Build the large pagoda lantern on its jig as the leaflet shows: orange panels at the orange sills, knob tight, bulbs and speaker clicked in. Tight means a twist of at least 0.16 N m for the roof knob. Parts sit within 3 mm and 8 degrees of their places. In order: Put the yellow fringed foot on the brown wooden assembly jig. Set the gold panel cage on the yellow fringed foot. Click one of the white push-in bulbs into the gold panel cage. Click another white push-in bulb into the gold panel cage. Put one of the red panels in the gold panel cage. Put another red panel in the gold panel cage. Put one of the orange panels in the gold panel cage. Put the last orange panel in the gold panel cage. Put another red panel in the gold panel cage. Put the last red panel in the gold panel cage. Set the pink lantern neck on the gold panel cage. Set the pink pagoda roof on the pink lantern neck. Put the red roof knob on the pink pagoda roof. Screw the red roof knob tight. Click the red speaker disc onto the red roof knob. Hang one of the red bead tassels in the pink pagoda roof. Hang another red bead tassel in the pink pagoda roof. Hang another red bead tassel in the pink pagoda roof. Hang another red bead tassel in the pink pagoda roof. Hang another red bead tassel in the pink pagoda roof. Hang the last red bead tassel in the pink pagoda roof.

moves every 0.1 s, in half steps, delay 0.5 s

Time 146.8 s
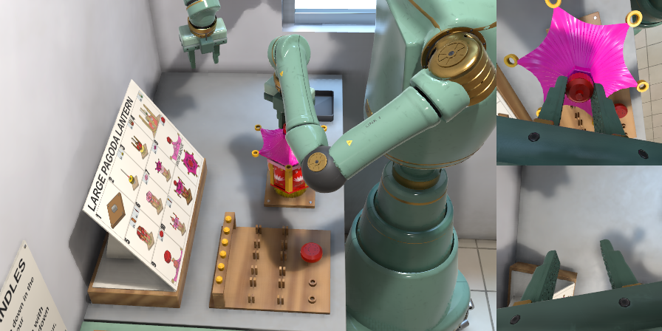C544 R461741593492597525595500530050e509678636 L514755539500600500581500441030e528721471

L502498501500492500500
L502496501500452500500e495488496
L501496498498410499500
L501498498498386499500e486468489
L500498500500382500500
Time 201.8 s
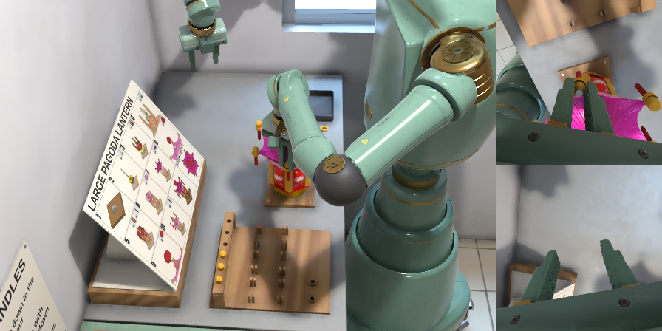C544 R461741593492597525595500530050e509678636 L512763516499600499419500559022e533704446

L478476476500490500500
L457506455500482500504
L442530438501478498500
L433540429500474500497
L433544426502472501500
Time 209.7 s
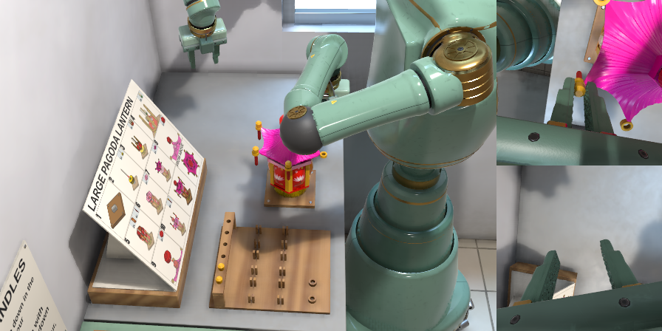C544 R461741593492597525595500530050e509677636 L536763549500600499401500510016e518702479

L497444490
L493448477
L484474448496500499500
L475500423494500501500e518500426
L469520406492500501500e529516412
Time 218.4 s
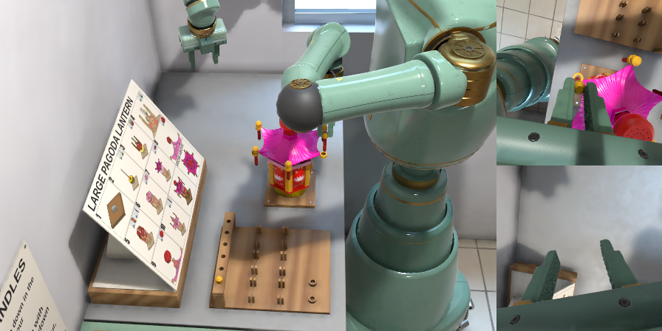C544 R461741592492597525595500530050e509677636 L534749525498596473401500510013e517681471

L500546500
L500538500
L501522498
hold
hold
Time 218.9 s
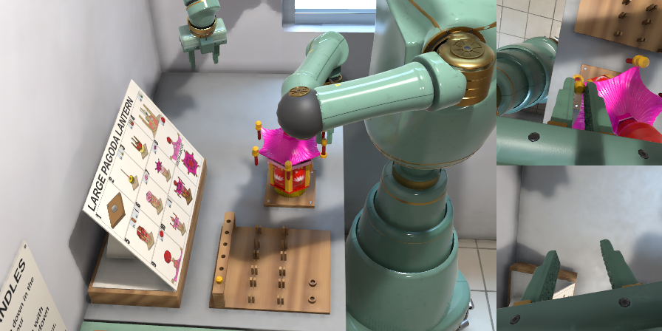C544 R461741593492597525595500530050e509677636 L534755525498596473400501510013e517685472

hold
L500500500500500500514
L500500500500500500512
hold
hold
L502496501
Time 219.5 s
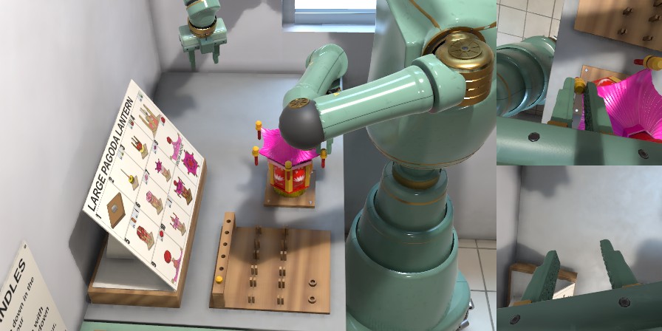C544 R461741593492597525595500530050e509677636 L534762525498596473400500510013e518692471

L501476498e498484496
L498458493e500472487
L481470468503500500500
L465496443506500499500
L453518419508500499500
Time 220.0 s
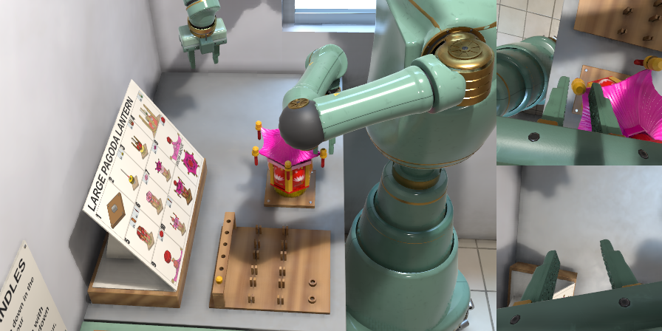C544 R461741593492597525595500530050e509677636 L534762525498596473400500510025e518692471

L445526410508500499500
L445530408507500500500
L445532408509498502500
L445532408509500502500
L443530406507500500500
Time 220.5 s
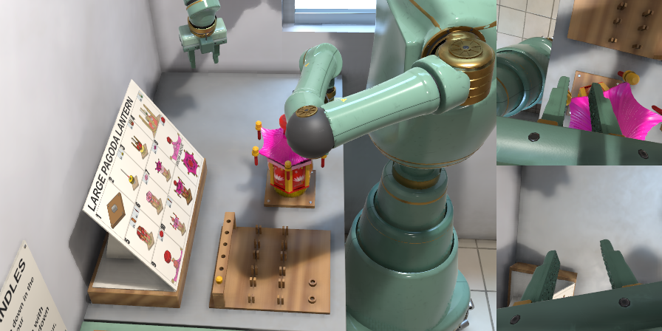C544 R461741593492597525596500530050e509677636 L529757518498597476400501510025e520689462

L441530410507500500500
L438530413509500502504
L432530418509500502500
L425528423509498502500
L419528431509498502497
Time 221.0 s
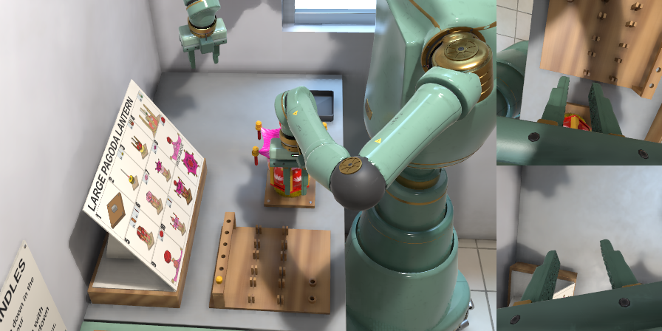C544 R461741593492597525595500530050e509677636 L514765494499599484400501510025e538697437

L413528439509500502500
L408530445509500502500
L406528451509500502500
L417524460509500502500
L436518469506500502500
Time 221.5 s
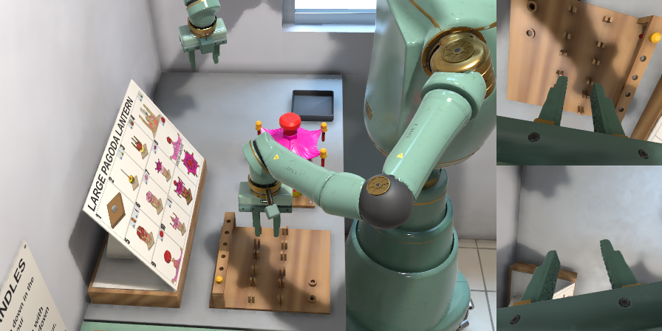C544 R461741593492597525595500530050e509677636 L497774472500600491400501509028e549700429

L462508484503500502504
hold
L498498503500500503497
hold
hold
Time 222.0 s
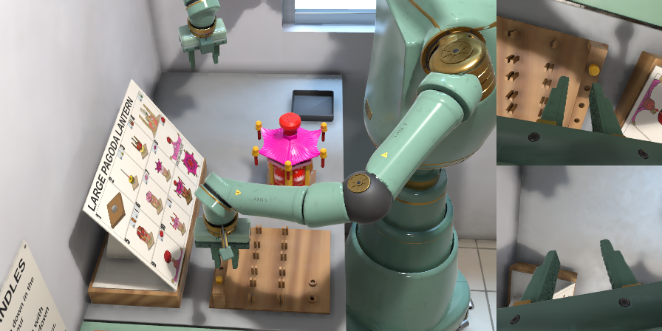C544 R461741593492597525595500530050e509677636 L475781458501600499400501509026e542704437

hold
hold
L499522502
L499544502
L500552503
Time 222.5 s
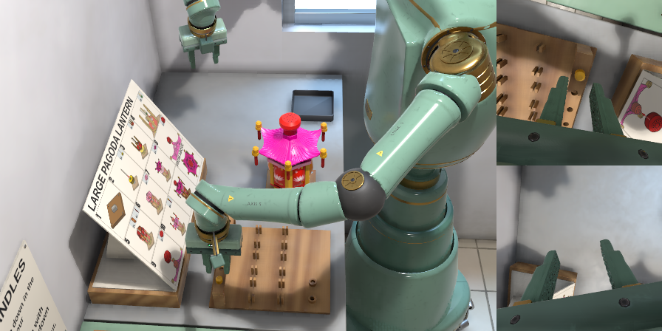C544 R461741593492597525595500530050e509677636 L472782457500600500400500509027e540706439

L500540500
L503522500
hold
L500500500499500502500
L500500500
hold
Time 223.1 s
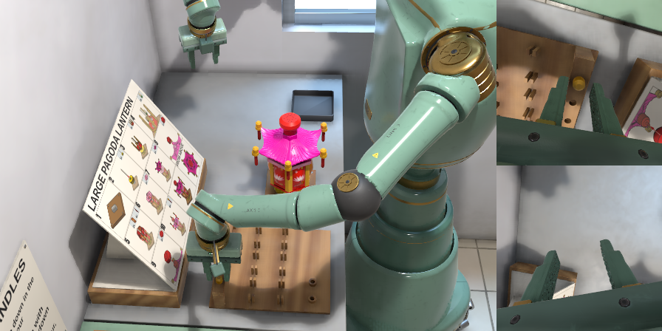C544 R461741593492597525595500530050e509677636 L472789457500600500400500509027e539709442

L502498501500500500473
hold
hold
L501500498
hold
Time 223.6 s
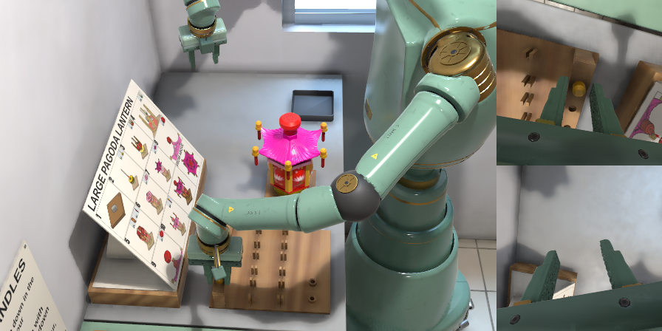C544 R461741593492597525595500530050e509677636 L472792457500600500400500509027e539711443

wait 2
L502476501
L502452501
L500438500
L502440504
L503444515
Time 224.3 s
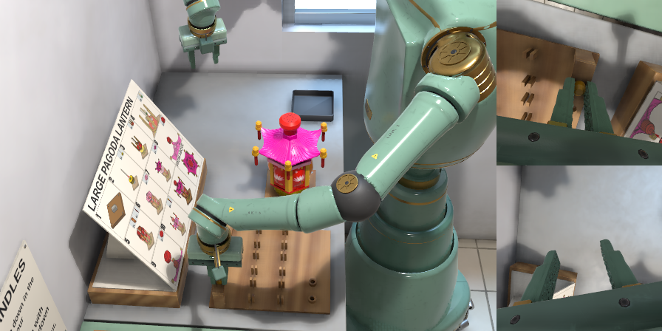C544 R461741593492597525595500530050e509677636 L472792457500600500400500509013e539711443

L505450534
L509458564
L513466592
L513470608
L514470611
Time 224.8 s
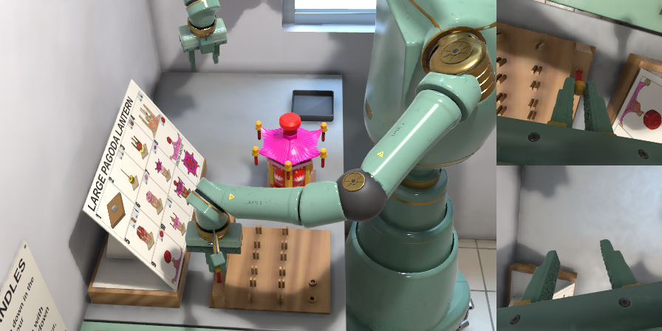C544 R461741593492597525595500530050e509677636 L472780458499600500400499509013e540706439

L514468611e462482537
L514468611500502497500
L514468611
L514468611
L514468611
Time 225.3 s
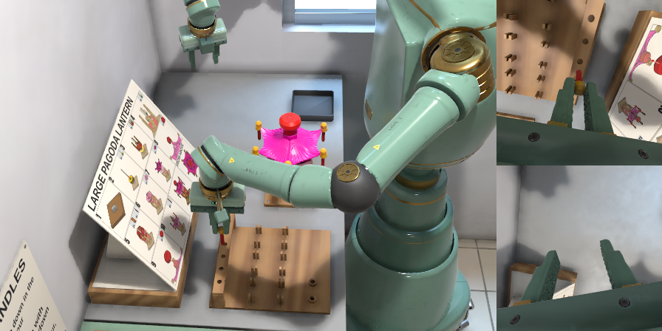C544 R461741593492597525595500530050e509677636 L474771475499600500400499509013e537702441

L516468611
L520468609
L527468606
L540466603
L555468597
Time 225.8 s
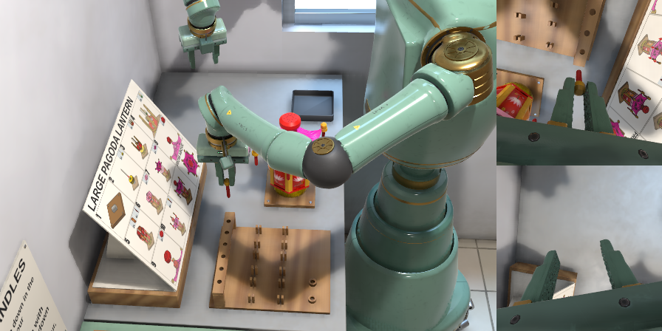C544 R461741593492597525595500530050e509677636 L477762507500600499400500509013e527698452

L569468585
L579468578
L587470571500502497500
L588472569
L589474568
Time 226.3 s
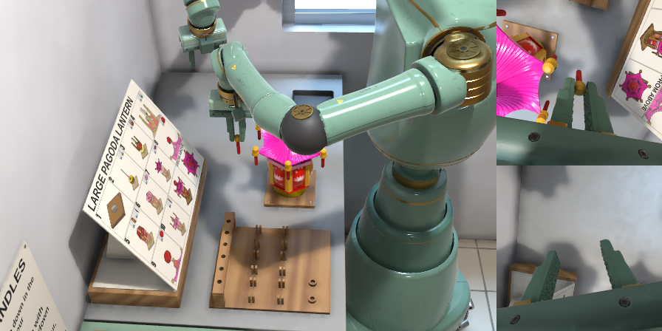C544 R461741593492597525595500530050e509677636 L483755532500600499400500509013e519693469

L587482564
L566508548500500500500
L540534530
L518532513
L505514504
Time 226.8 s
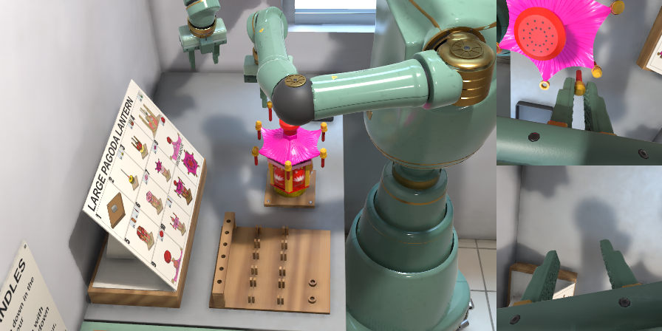C544 R461741593492597525596500530050e509677636 L505746554500600499400500510013e515685481

hold
hold
L500502500
L497508500
L498516499
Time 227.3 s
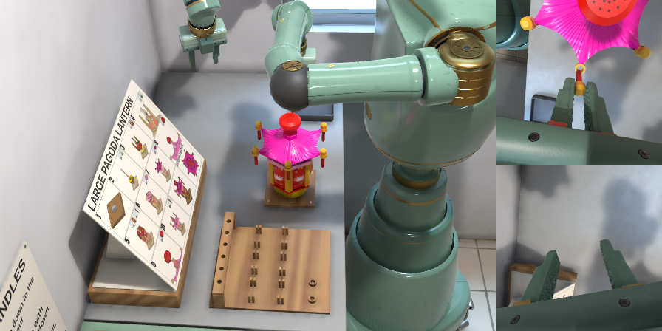C544 R461741593492597525595500530050e509677636 L517750563500600499400500510013e514685491

L500522500
L501536498e503534500
L500546500e504542501
L498546499
L500538500500500503500
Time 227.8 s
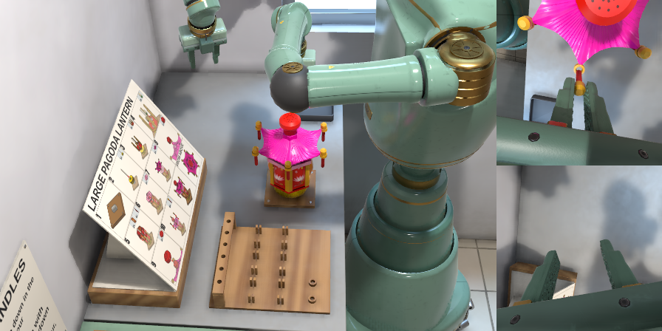C544 R461741593492597525595500530050e509677636 L517751563500600499401500510013e514686491

L501522498
hold
hold
hold
L500502500500500500515
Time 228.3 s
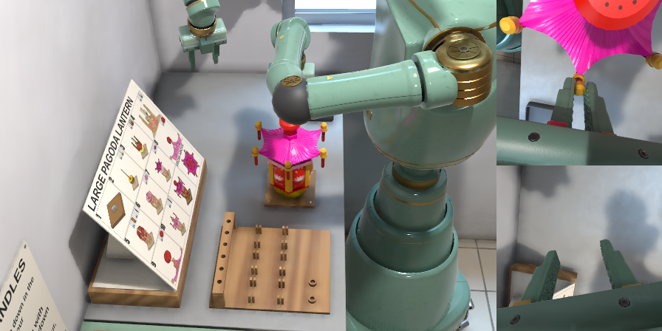C544 R461741593492597525595500530050e509678636 L517761563500600499401500510013e515694491

L500502500500500500512
hold
L501498498
L503482500
L502454501
L500430497
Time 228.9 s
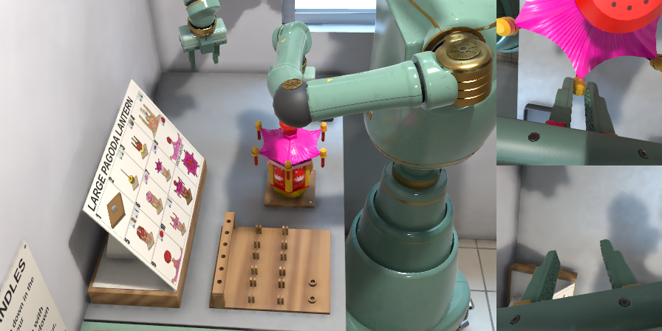C544 R461741593492597525595500530050e509678636 L517763563499600499401499510028e515696491

L501418488
L500418470
L497428448
L494446422e508468426
L491466403
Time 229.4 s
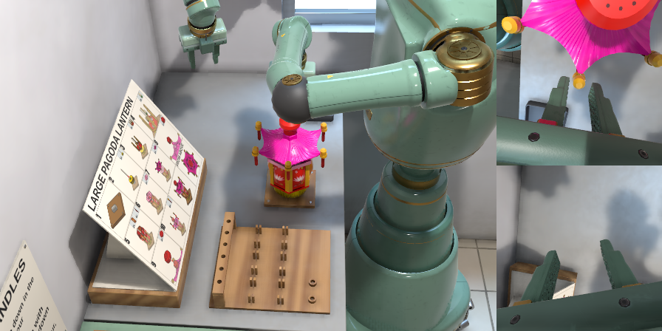C544 R461741593492597525595500530050e509678636 L517759563499600499401499510025e515693491

L491478390
L490482387
L490482387
L490482387
L491482393
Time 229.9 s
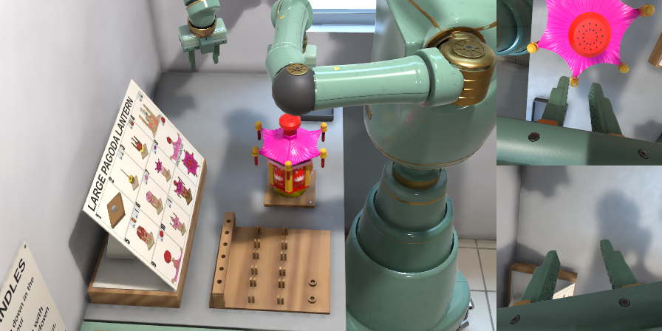C544 R461741593492597525595500530050e509677636 L516740550499600499401499510025e515679480

L494484405
L496490432
L498496466
hold
hold
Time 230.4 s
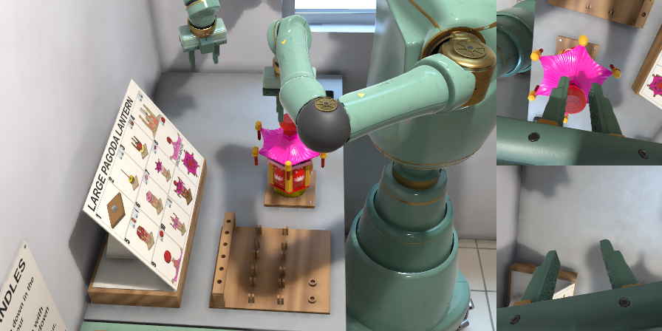C544 R461741593492597525595500530050e509678636 L513735521499600500400499510025e525677453

hold
hold
hold
hold
hold
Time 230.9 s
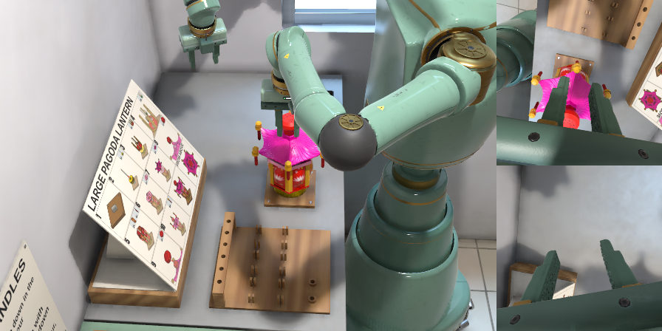C544 R461741593492597525595500530050e509677636 L512733510499600499401500510025e533676441

hold
hold
hold
hold
hold
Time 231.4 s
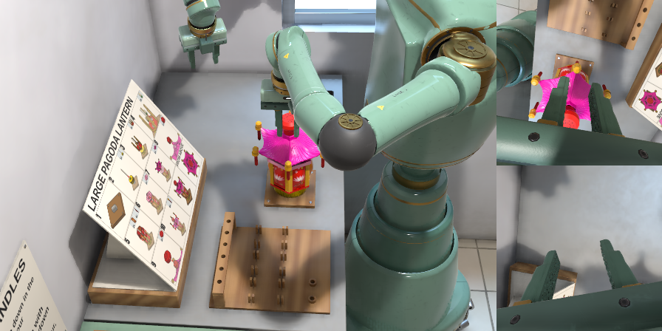C544 R461741593492597525595500530050e509677636 L512733510500600499400500510025e533676441

hold
hold
hold
hold
hold
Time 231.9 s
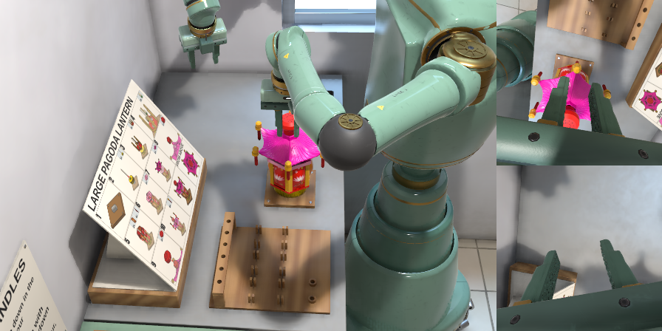C544 R461741593492597525595500530050e509677636 L512733510500600499400500510025e533676441

done
